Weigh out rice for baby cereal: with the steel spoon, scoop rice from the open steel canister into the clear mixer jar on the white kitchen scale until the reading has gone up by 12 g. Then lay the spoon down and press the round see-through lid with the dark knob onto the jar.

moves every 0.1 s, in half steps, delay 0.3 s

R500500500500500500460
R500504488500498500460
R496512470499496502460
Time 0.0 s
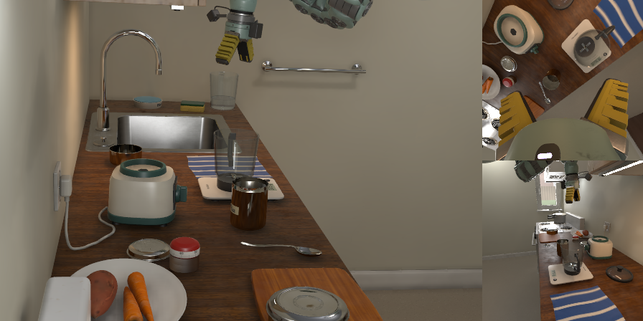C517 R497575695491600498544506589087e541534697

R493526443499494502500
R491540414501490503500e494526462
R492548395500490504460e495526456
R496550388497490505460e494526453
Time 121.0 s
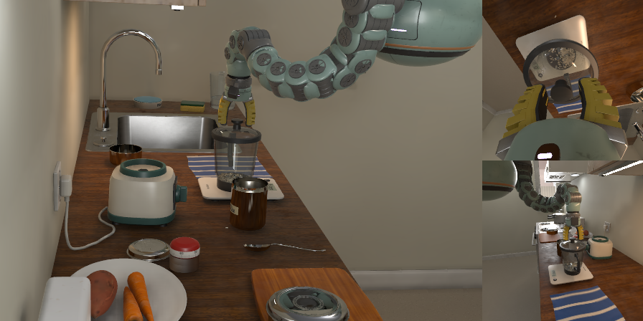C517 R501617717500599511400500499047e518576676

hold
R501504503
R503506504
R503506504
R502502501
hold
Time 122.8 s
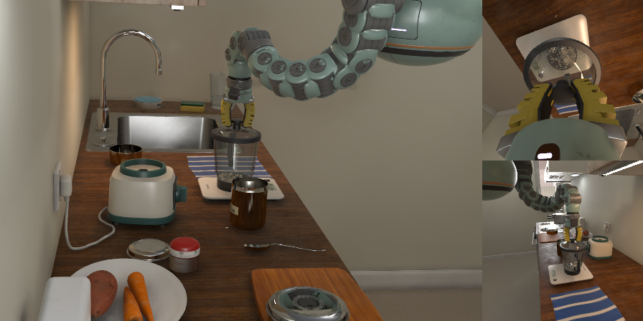C517 R501618718500599510400500499027e518576676

hold
R500502500
R500506500
R500510500
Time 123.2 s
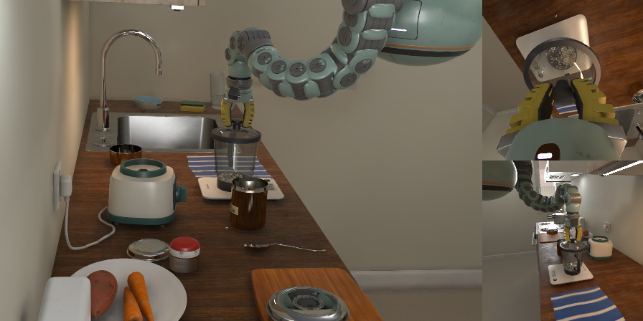C517 R501618718500599510400500499026e518576676

R500516500
R500520500
R501522498
R501516498
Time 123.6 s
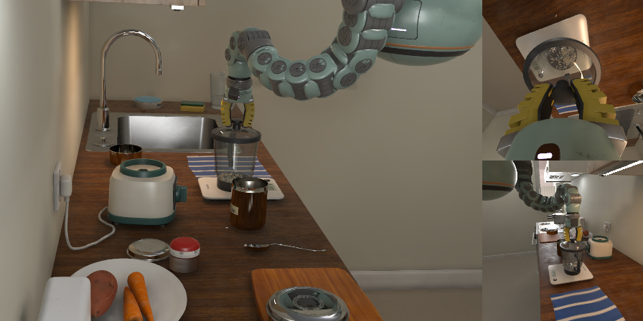C517 R501619718500599510400500499026e518576676

R501518498
hold
hold
R501512498e500498496
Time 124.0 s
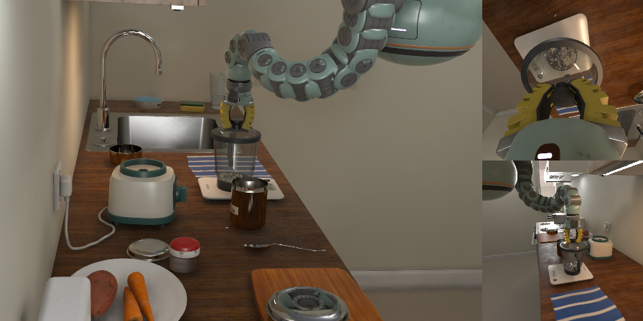C517 R501620718500599510400500499022e519577676

R501508498
R501498498
R500490500
R498486499
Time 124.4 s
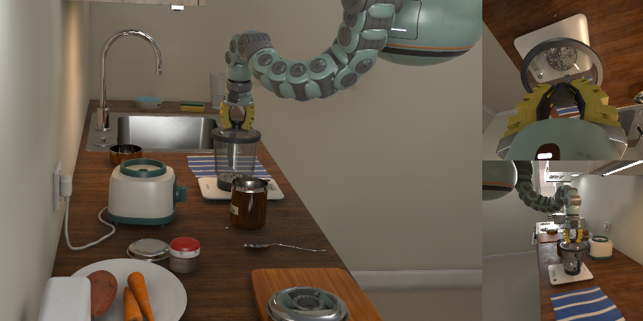C517 R501620718500599510400500499022e518577676

R496486503
R499492502
hold
hold
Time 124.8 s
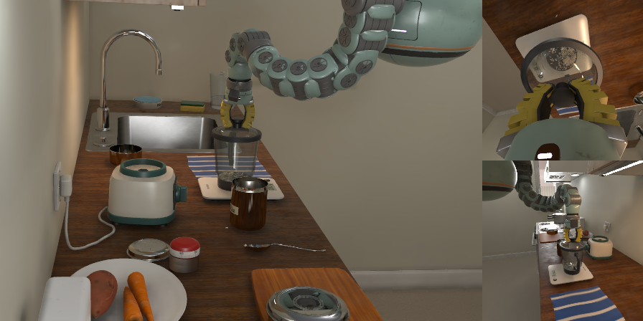C517 R501619718500599510400501499021e518576676

hold
hold
hold
R499494502
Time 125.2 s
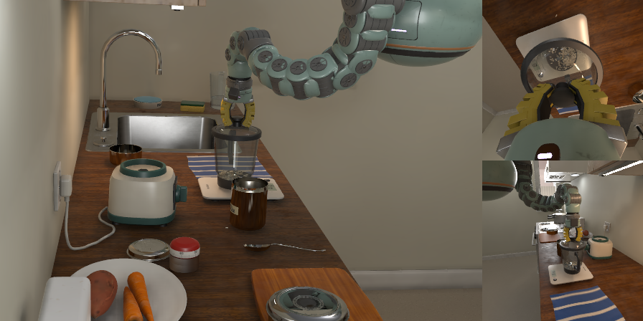C517 R501619718500599510400500499021e518575676

hold
hold
hold
hold
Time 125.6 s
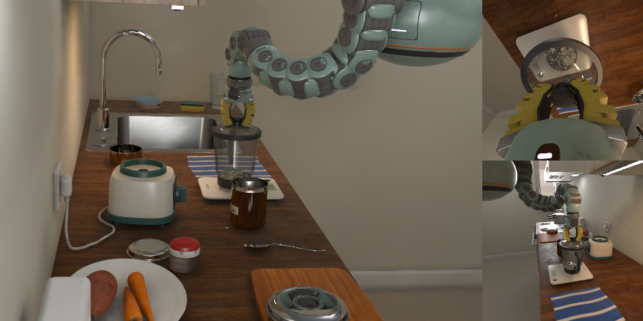C517 R501618718500599510400500499021e518575677

R498500499
R498504499
R500506500
R500506500
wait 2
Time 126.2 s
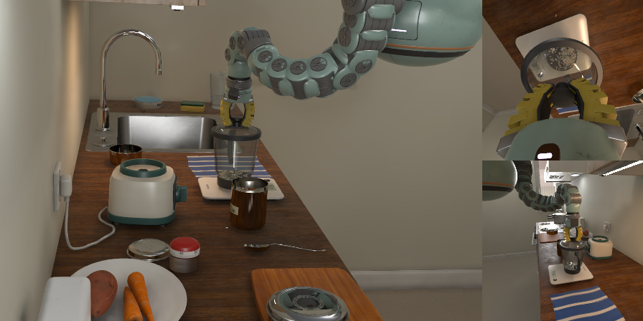C517 R501619718500599510400500499021e518575677

hold
R499498502500500500525
hold
hold
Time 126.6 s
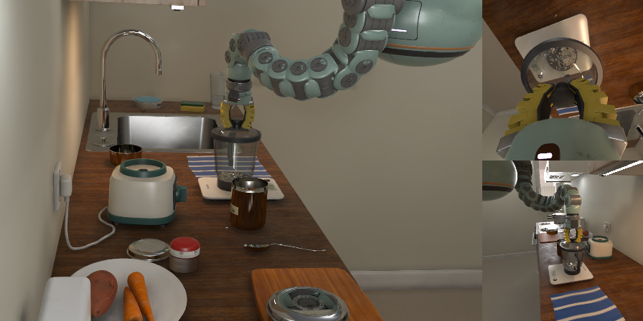C517 R501620718500599510400500499021e518576676

hold
hold
hold
hold
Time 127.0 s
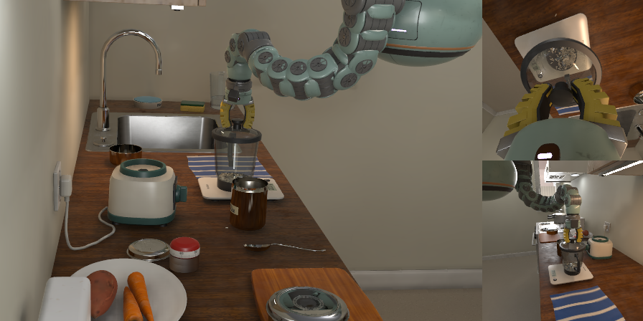C517 R501620718500599510400500499035e518576677

hold
hold
hold
hold
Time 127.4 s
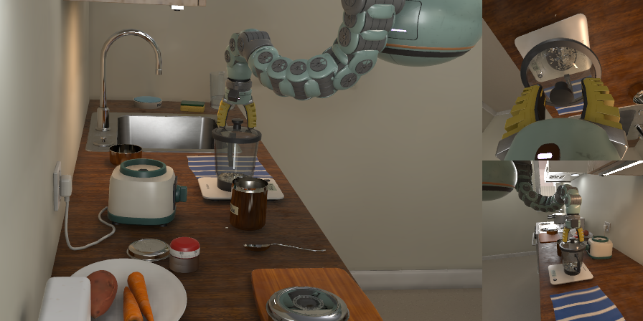C517 R501620718500599510400500499053e518576677

hold
R501502498
hold
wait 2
R502490501
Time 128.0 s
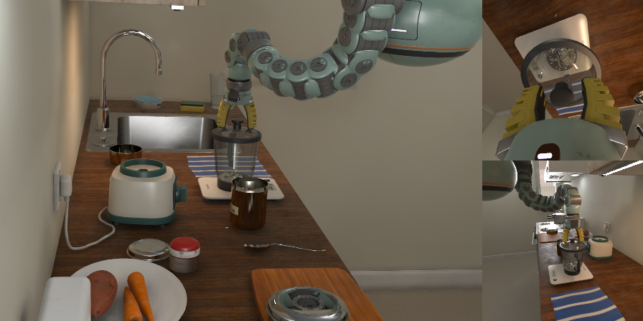C517 R501620718500599510400500499054e518576677

R503478502
R510460503e493472496
R521448503
R540452506
R557464509
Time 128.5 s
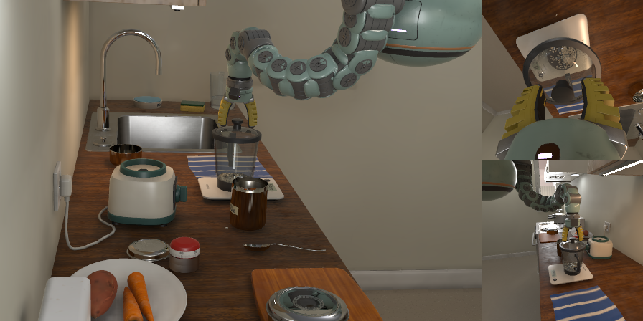C517 R501618718500599510400500499054e518575677

R555480508
R542490507501500498500
R521496503
hold
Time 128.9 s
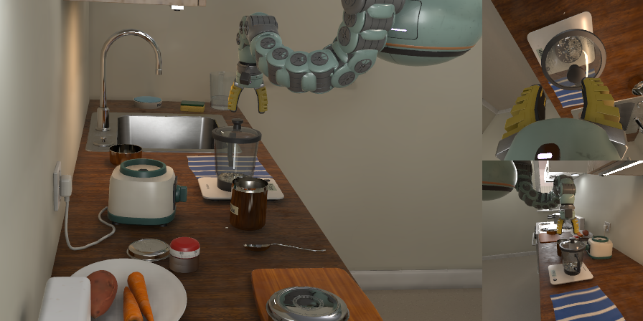C517 R509608719500599510400500499054e518567676

R500500500
hold
hold
hold
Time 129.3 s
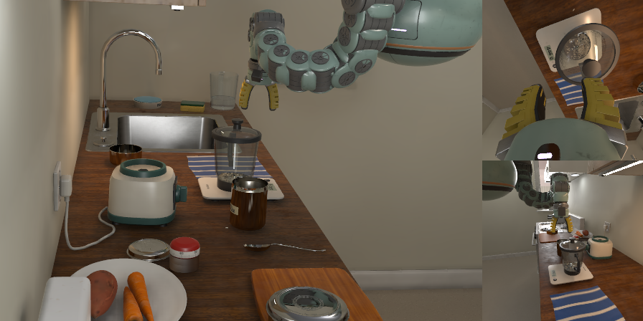C517 R515607720500599511400500498054e519566675

hold
hold
hold
hold
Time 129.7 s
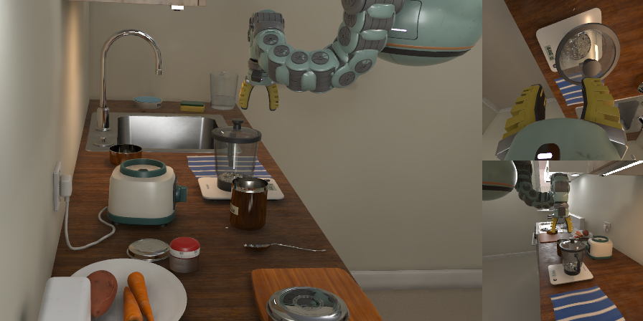C517 R515607720500599511400500499054e519566676

hold
hold
